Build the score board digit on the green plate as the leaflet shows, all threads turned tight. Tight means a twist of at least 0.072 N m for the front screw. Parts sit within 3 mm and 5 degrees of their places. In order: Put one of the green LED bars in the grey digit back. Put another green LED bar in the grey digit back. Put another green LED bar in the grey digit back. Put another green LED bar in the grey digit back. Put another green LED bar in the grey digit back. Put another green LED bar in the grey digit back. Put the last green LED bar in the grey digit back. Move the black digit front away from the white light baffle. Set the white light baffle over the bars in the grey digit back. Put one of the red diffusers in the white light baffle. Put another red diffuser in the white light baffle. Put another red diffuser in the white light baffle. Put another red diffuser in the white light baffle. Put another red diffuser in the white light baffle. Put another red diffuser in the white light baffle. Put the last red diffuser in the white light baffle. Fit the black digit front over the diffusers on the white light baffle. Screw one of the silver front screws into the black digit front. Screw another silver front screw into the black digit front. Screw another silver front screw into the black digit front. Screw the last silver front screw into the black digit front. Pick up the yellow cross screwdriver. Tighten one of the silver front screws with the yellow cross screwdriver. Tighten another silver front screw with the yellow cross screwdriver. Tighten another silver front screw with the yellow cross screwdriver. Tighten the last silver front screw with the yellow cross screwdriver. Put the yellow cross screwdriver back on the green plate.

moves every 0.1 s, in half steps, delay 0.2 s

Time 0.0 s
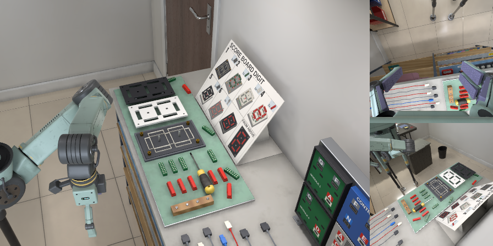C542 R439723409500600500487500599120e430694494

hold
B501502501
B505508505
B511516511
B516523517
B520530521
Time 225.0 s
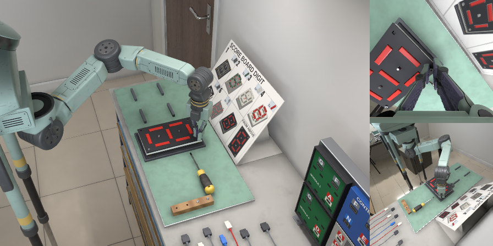C542 R514761525500600500579500439008e434705567

R503498494500622500500
R502498493500622500500
R501498493500620500500
R499498493499622501500
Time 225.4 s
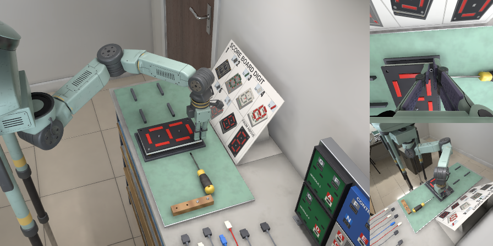C542 R515761524500600501505501400008e436708567

R499498493499620501500
R496498493500620500500
R494498494500622500500
R494498497500622500500
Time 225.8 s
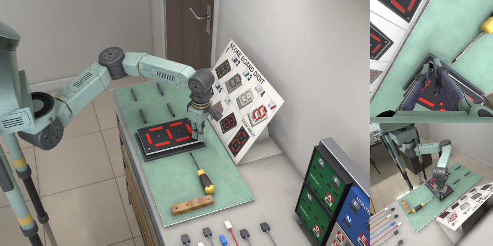C542 R514761523500600500427500432008e437712567

R493498499499622501500
R493498499499622501500
R493498501500622500500e503520503
R494498500500594500510
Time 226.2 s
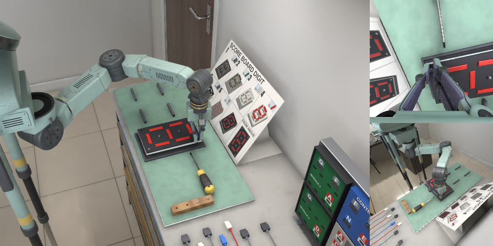C542 R513761522500600500401500514008e436715568

R497498500500548500507
R499498501500514500500
hold
R501502499500474500500
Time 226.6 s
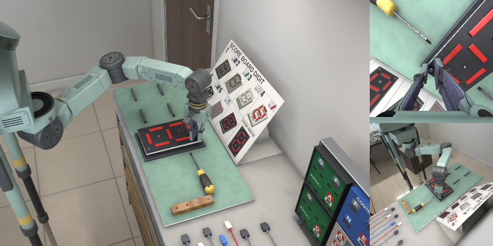C542 R513761523500600500416501554015e436717569

R504502499500426500500
R506500497500392500500
R507500499500380500500
R507500501500378500500
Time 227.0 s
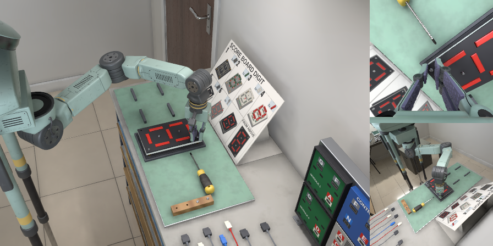C542 R513761522501600500401500513015e437715568

R506500503500378500500
R506500503500378500500
R504500504500378500500
R503498506499378499500
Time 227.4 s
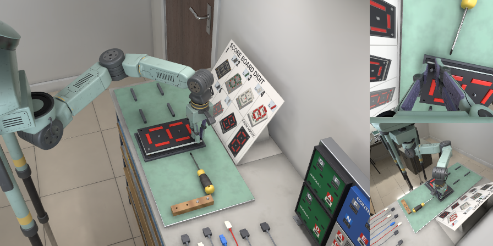C542 R515761523500600500427500432015e437712567

R501500507499376499500
R501500507500378500500
R500500506500380500500e496488499
R499500507500380500500
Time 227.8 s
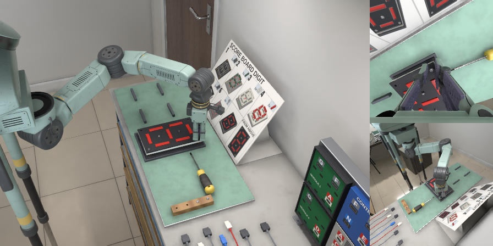C542 R515761524500600500506500400015e436708567

R496500507500378500500
R494498506500378500500
R494500503500380500500
R494500503500378500500
